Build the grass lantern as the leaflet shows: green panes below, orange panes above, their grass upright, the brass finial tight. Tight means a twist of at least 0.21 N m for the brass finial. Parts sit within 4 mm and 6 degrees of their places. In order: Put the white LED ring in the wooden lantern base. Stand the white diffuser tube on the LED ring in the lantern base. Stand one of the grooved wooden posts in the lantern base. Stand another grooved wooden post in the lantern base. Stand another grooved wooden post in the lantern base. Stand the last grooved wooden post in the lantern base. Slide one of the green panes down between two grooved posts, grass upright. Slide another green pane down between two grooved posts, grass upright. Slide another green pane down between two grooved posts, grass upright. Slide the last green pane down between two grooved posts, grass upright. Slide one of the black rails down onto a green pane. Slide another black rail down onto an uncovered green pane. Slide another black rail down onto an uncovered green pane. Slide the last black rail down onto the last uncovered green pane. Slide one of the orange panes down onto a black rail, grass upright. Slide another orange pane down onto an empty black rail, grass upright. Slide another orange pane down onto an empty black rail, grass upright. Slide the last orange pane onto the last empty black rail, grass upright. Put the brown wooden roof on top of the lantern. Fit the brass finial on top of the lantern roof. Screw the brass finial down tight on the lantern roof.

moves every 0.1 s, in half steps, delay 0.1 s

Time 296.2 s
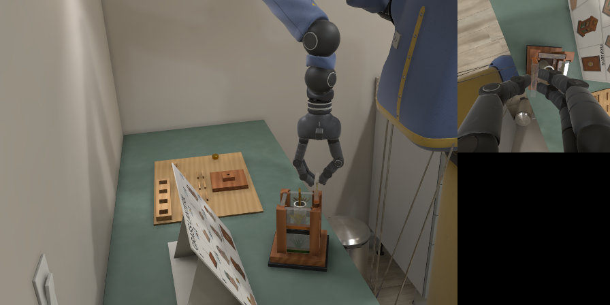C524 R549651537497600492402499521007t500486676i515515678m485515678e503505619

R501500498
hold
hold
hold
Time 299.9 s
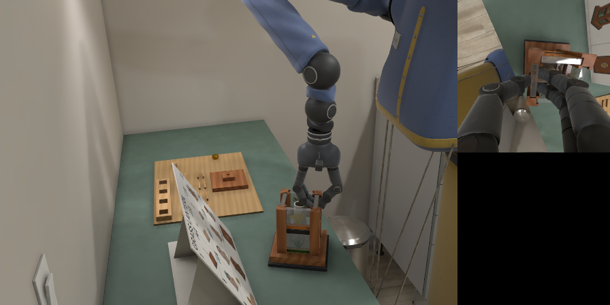C524 R548669536498600501402498520007t500485676i515515678m485515678e502517606

Rt500498500i500502500m500502500
Rt500497500i500503500m500503500
Rt500496500i500504500m500504500
hold
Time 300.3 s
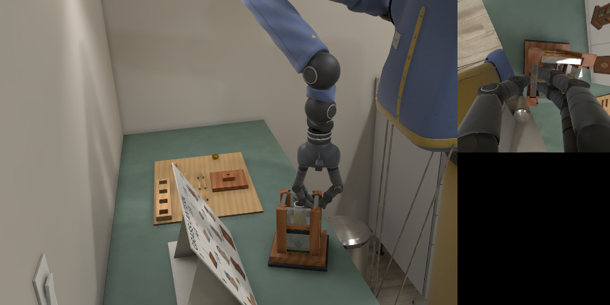C524 R548669536498600501402498520014t500482677i515518678m485518678e502517606

Rt500497500i500502500
hold
hold
Rt500499500
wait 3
R503496499
R503484499
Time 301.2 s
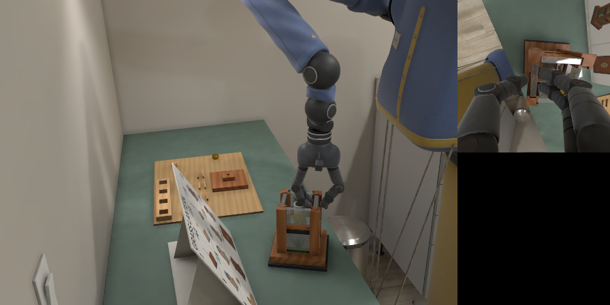C524 R548668536498600501402498520019t500478677i515520678m485520678e502517606

R503468499
R503450497
R503440497
R503450499
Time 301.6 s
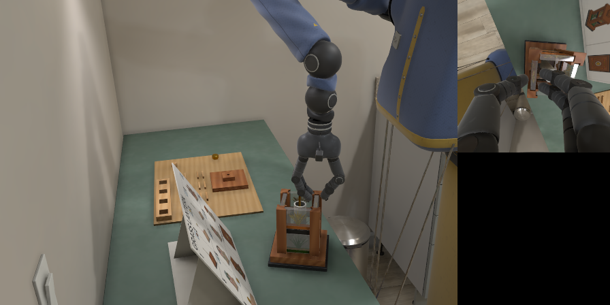C524 R548658536497600501402497520019t500478677i515520678m485520678e503509609

R503468499
R501484498
hold
hold
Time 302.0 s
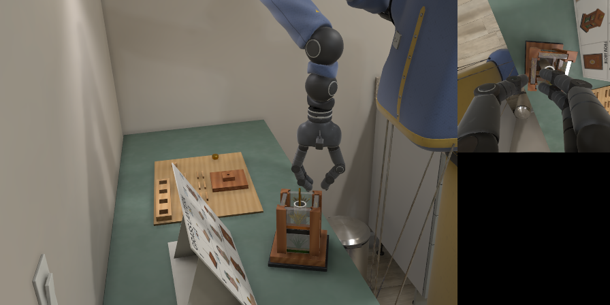C524 R548654536498600501402498520019t500478677i515520678m485520678e504506611

hold
hold
hold
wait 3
R501486503t500492500i500509500m500509500
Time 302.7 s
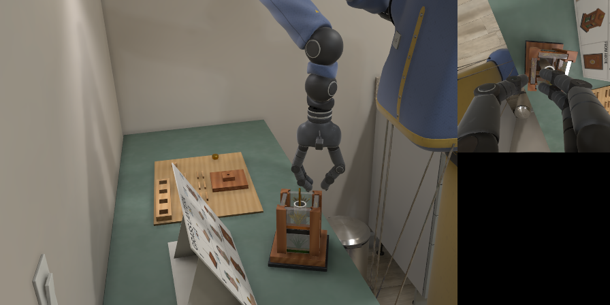C524 R548654536498600501402498520020t500478677i515520678m485520678e504506611

R496474514t500483500i500517500m500517500
R479480541500504500500i500516500m500516500e494482557
R461494572500510500500e488490587
R448510593500520500500e480506609
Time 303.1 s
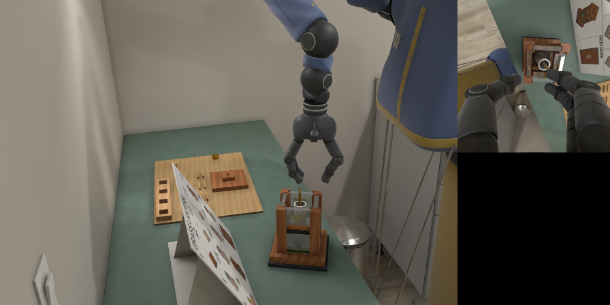C524 R543651545498600501403497524051t500462677i515536678m485536678e503502622

R445522600498528499500e480520618
R444530602500536500500
R446532601500540500500
R446534596500540500500
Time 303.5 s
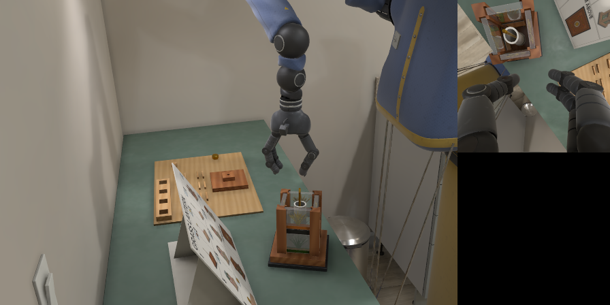C524 R530658569498600500413499548053t500461677i515537678m485537678e500508649

R445534598500540500500e501530616
R445536598500540500500e508528615
R445536598502540501500
R445536600502540501500
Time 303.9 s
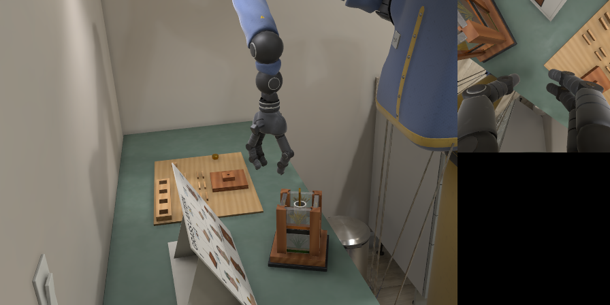C524 R516667594499600500435499576053t500461677i515537678m485537678e501515675

R445534600500540500500
R445534600500540500500e529532607
R445536600502540501500e530528594
R446534596501540503500e534532596
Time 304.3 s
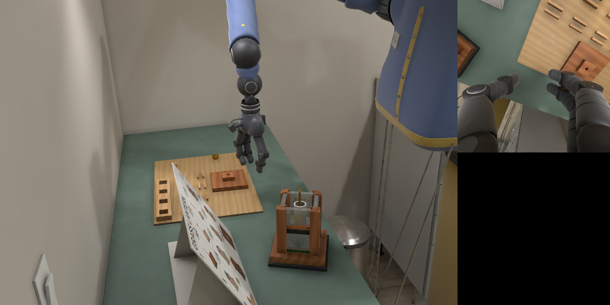C524 R504675615500600500458500591053t500461677i515537678m485537678e507522699

R446536596501538503500e536534592
R445538598502536501500e535532579
R446538596502530501500e537538575
R453536582502518501500e538564582
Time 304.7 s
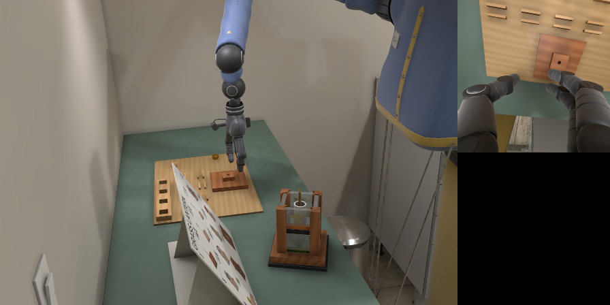C524 R492684637500600500484500599053t500461677i515537678m485537678e515529718

R463532564501508503500e540586583
R478528540501504503500e527574553
R492520518e513546525
R499508502e506522511
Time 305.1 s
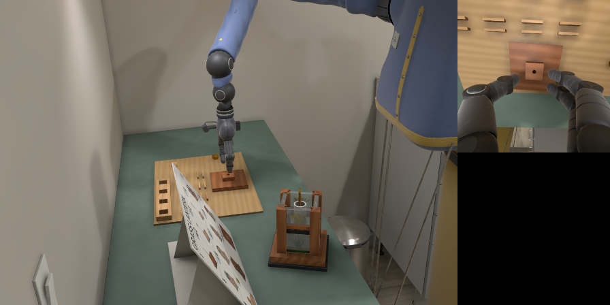C524 R486690648500600500488500599053t500461677i515537678m485537678e521543730

hold
hold
hold
hold
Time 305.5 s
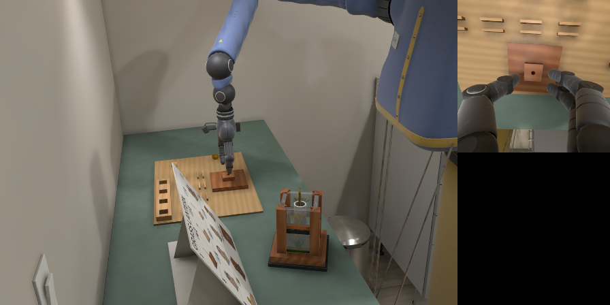C524 R486691647500600500488500599053t500461677i515537678m485537678e521544730

hold
hold
R500496496
hold
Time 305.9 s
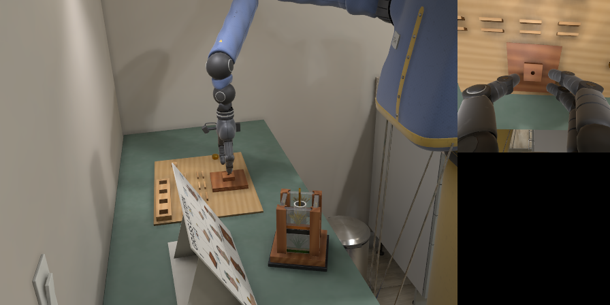C524 R486691647500600500488500599053t500461677i515537678m485537678e521544730

hold
hold
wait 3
R502506496e502518505
R502518496e500534504
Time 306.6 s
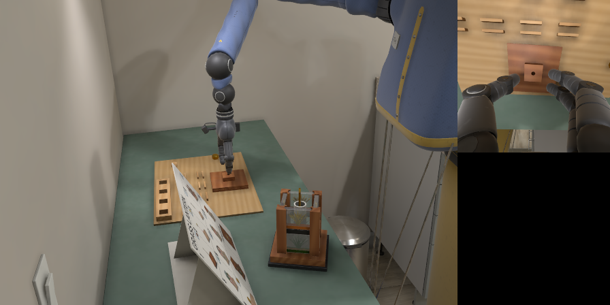C524 R486691647500600500488500599053t500461677i515537678m485537678e521545730

R501530498500502500500e504550511
R501538498
R501532498500502500500e504554511
R499514497
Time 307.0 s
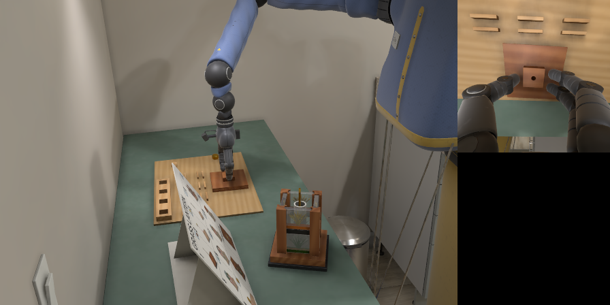C524 R485699647500600500489500599053t500461677i515537678m485537678e521556731

R504506500
hold
Re506512507
hold
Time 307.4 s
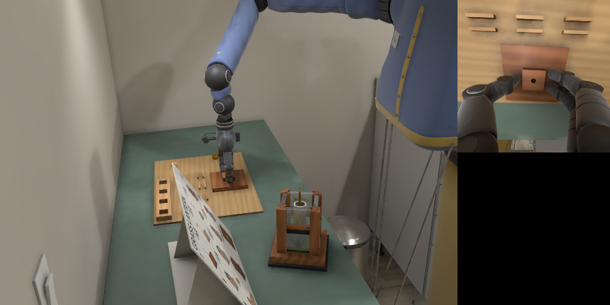C524 R485700647500600500489500599053t500461677i515537678m485537678e522558732

hold
Rt500504500i500496500m500496500
Rt500505500i500495500m500495500
Rt500505500m500495500
Rt500505500i500495500m500495500
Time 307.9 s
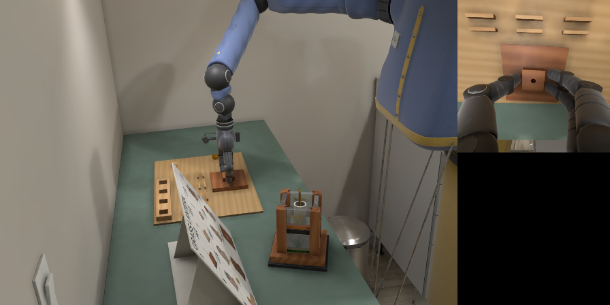C524 R485700647500600500489500599046t500465677i515534678m485534678e522558732

Rt500505500i500495500m500495500
Rt500501500i500495500m500495500
Rt500504499i500498499m500497499
Rt500513496i500492497m500491497
Rt500521493i500486496m500485495
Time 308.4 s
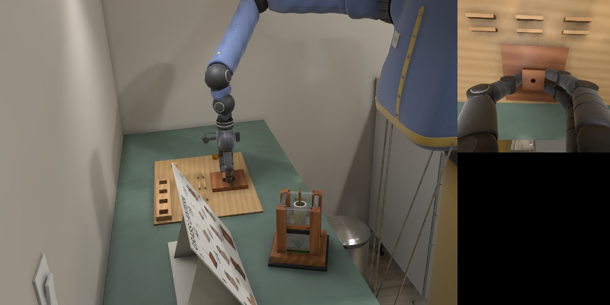C524 R485700647500600500489500599039t500468676i515530677m485530678e522558732

Rt500523492i500484496m500483495
Rt500523492i500483495m500482495
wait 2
R506484492
R513468482500498500500
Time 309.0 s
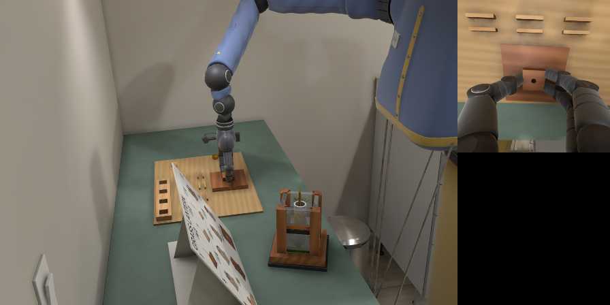C524 R485700647500600500489500599038t500469676i515530678m485530678e522558732

R528454458500494500500
R541444433500488500500
R550442417502476501500e468472455
R557444411502464501500e462470444
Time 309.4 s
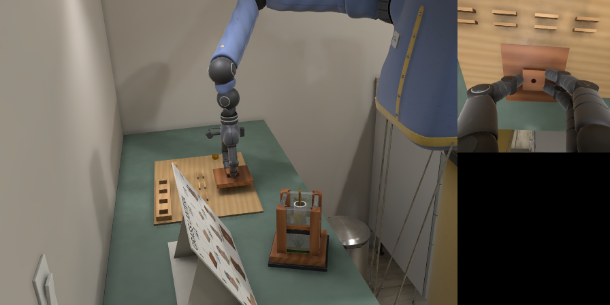C524 R492690636499600500482500598038t500469676i515530678m485530678e517553726

R559444408501458498500e460470436
R559444406501456498500e459466434
R559446408501456498500e460468427
R559446408501456498500e462468424
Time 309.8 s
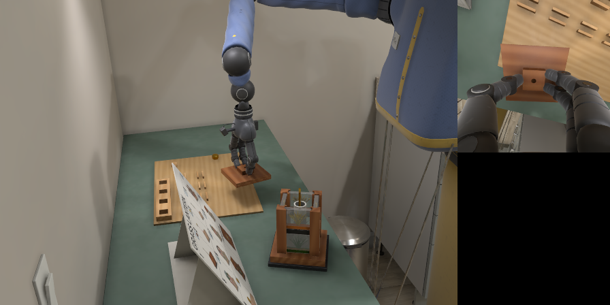C524 R505678616499600501451499587038t500469676i515530678m485530678e508545709

R559448408501456498500e464470418
R559448408500454500500e467466411
R559448406501454498500e469464407
R559446406501456498500e473464403
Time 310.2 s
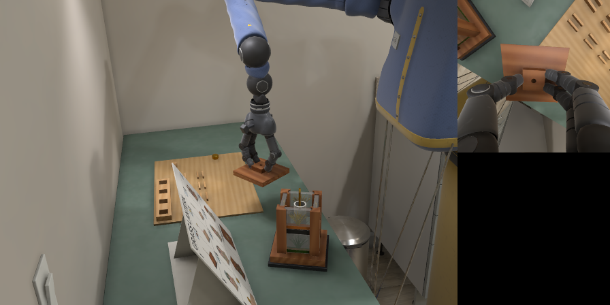C524 R517667595499600501424498565038t500469676i515530678m485530678e499536687

R559448408501456498500e479466401
R559448408501456498500e483464400
R559450406500460500500e487462400
R558454410500466500500e493466403
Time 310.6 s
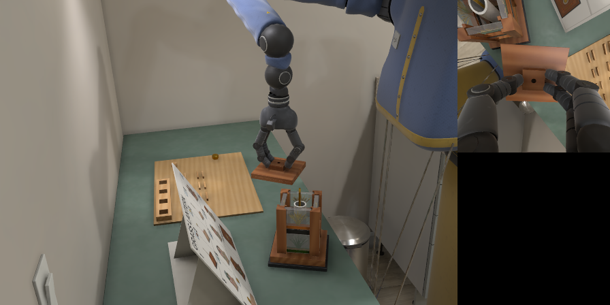C524 R530655575499600501407498536038t500469676i515530678m485530678e495527662

R551460420501476498500e496478415
R543470434499488497500e501484435
R529484454e502492457
R518496475e499506478
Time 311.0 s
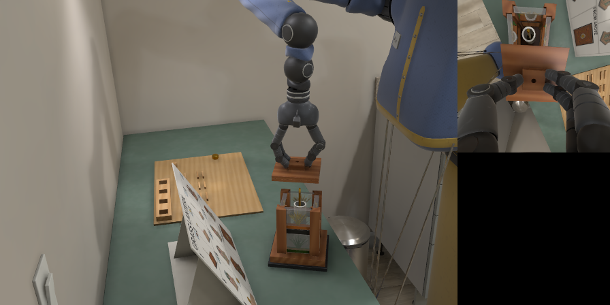C524 R540648558499600501402499522038t500469676i515530678m485530678e495522645

R509498489
R504498495
hold
hold
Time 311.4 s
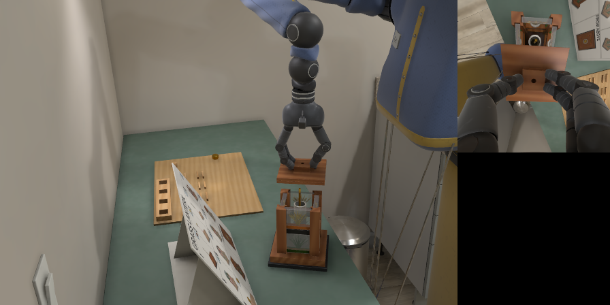C524 R541648556499600501402499522038t500469676i515530678m485530678e495523643

hold
hold
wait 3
R499498482
R496498465
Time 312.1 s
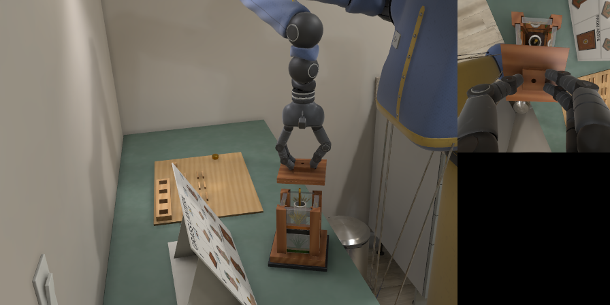C524 R541648555500600501402499522038t500469676i515530678m485530678e495523642

R491498450
R489498440e509478449
R488498438e517456442
R489498445e514470454
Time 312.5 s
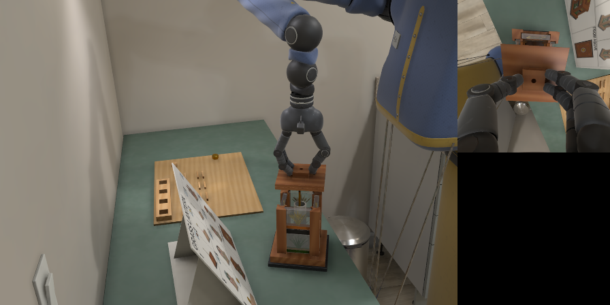C524 R539648545500600501402499522038t500469676i515530678m485530678e496518630

R496506465e504500476
R498512484e498516490
R500508496
hold
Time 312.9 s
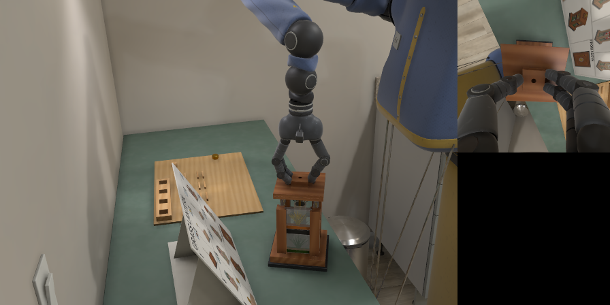C524 R537650538500600501402499522038t500469676i515530678m485530678e497519626

hold
hold
hold
hold
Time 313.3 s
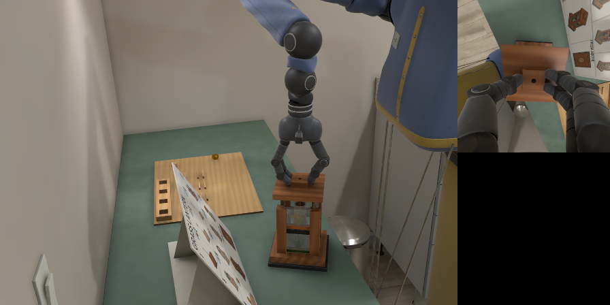C524 R537650538500600501402499522038t500469676i515530678m485530678e497519626

R501500498
R501506498
R503508499
R503508499
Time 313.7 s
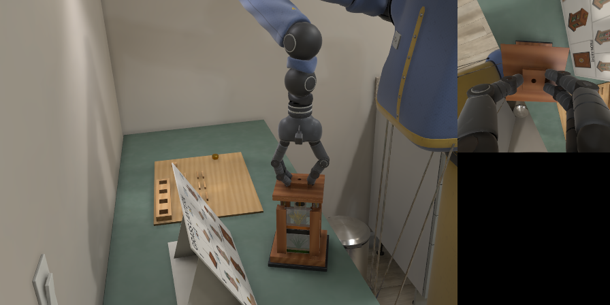C524 R537652538500600501402499522038t500469676i515530678m485530678e497520626

R503510497
R503510497
R503508497
R503508499
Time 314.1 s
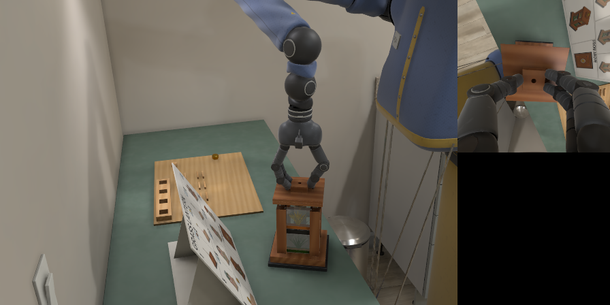C524 R537655538500600501402499522038t500469676i515530678m485530678e496522625

R503508499
R503508499
R502508496
R502508496
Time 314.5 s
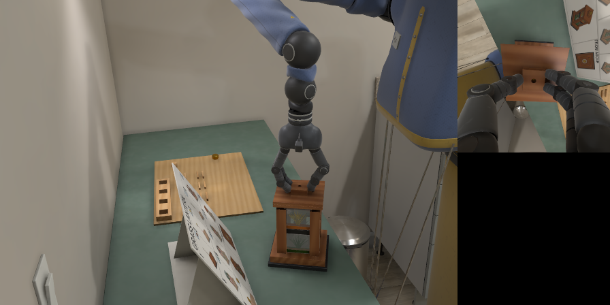C524 R537657538500600501402499522038t500469676i515530678m485530678e496524625

R503510499
R503510499
R503508499
R503508497
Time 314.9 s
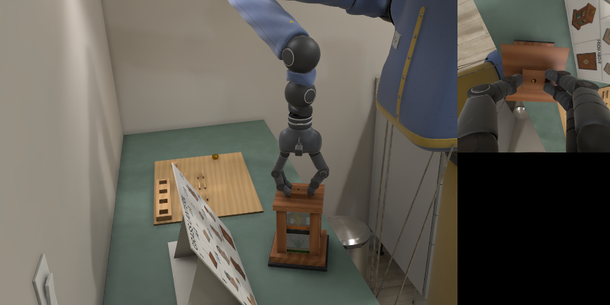C524 R537659538500600501402499522038t500469676i515530678m485530678e495526624

R503508497
R502508496
R501506498
R503498499
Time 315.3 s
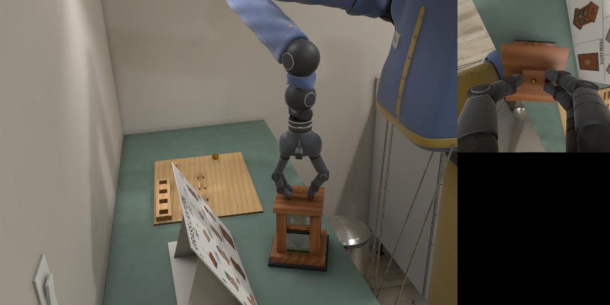C524 R537661538500600501402499522038t500469676i515530677m485530678e495527624

hold
hold
hold
hold
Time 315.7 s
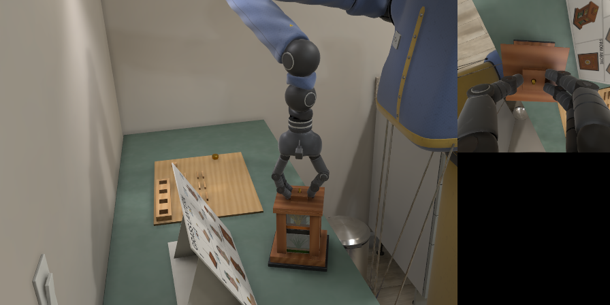C524 R537661538499600501402499522038t500469676i515530677m485530678e495527624

hold
Rt500512497i500491498m500490498
Rt500501500i500499500m500499500
Rt500499500i500501500m500501500
Rt500498500i500502500m500503500
Rt500497500i500503500m500504500
Rt500495500i500506500m500506500
Rt500494500
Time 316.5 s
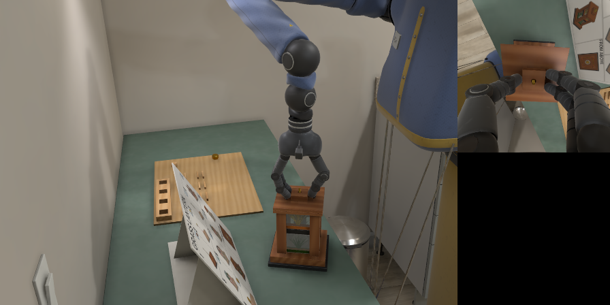C524 R537661538500600501402499522049t500464677i515535678m485536678e495527624

Rt500496500
hold
hold
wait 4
R502490496
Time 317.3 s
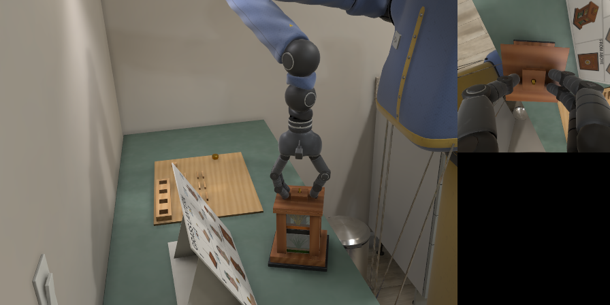C524 R537661538500600501402499522054t500461676i515537678m485538678e495527624

R502474496
R502460501
R501454507
R494464524
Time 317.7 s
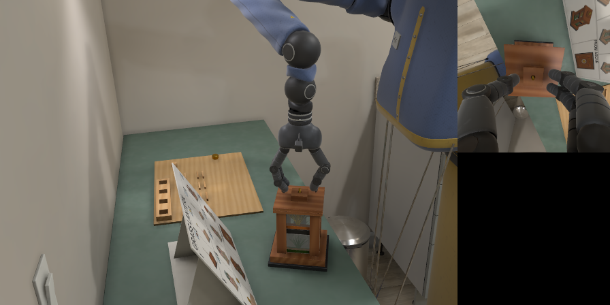C524 R536652540499600500402499522054t500461676i515537678m485538678e496522626

R478486554
R467506584503506499500
R458518604501512498500e495510614
R455524611500518500500
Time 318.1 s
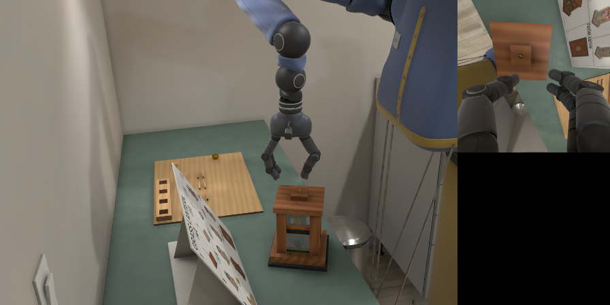C524 R529654556500600501404500526054t500461676i515537678m485538678e495521646

R457524612500526500500
R458526610502530501500
R458528610502530501500e518524622
R457528608501530503500e525520627
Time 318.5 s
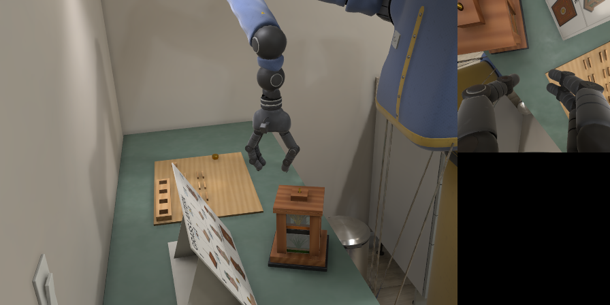C524 R519660582500600501411500546054t500461676i515537678m485538678e498526675

R456526609501530503500e532522626
R456526609502530501500e537524624
R456528609500530500500e544526618
R456530609500530500500e549526616
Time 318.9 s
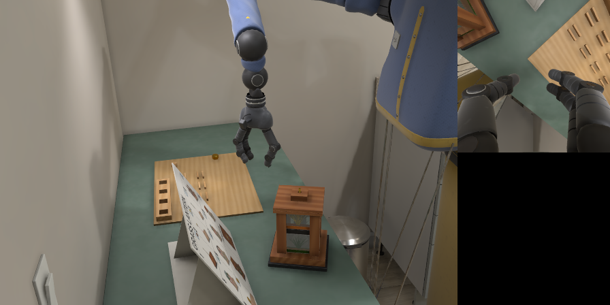C524 R509667607500600500425500566054t500461676i515537678m485538678e506531702

R458528610502530501500e552526609
R456526609502528501500e556526601
R455526611501528503500e559524594
R455526611501530503500e558524585
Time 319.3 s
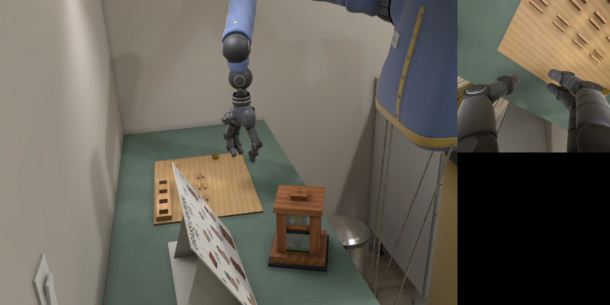C524 R498674633500600500441500581054t500461676i515537678m485538678e519536725

R456528609502530501500
R456528609502530501500e565552586
R455526611501530503500e567556580
R457528612501530503500e559534564
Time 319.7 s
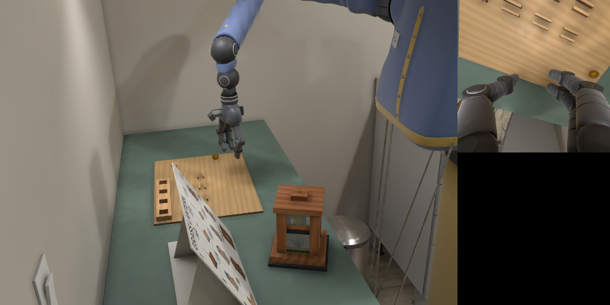C524 R488680658500600500462500592054t500461676i515537678m485538678e533545743

R456526609502530501500
R455528607502528501500
R456530609501522503500
R459530602501516503500
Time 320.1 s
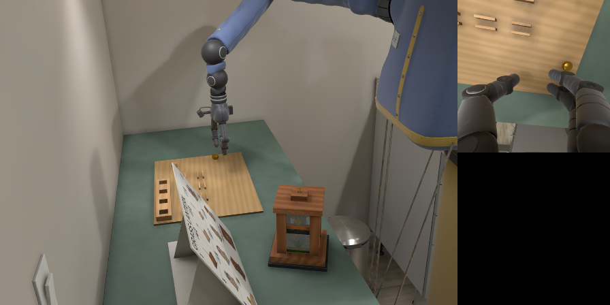C524 R478687683500600500482501598054t500461676i515537678m485538678e543550753

R465530588e527534523
R473526565502504501500e516534514
R486522536
R495514511
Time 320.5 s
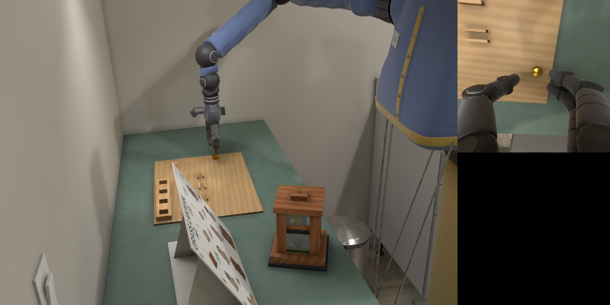C524 R472694699501600499486501599054t500461676i515537678m485538678e547555756

R500504500
hold
hold
hold
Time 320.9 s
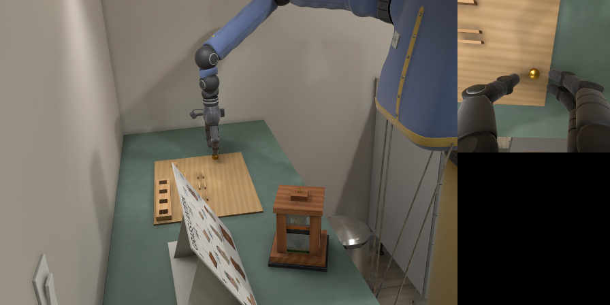C524 R472695699500600500486500599054t500461676i515537678m485538678e547556756

Rt500507500i500493500m500495500
Rt500510500i500490500
Rt500505500i500495500m500495500
Rt500505500i500496500m500495500
Ri500497500m500495500
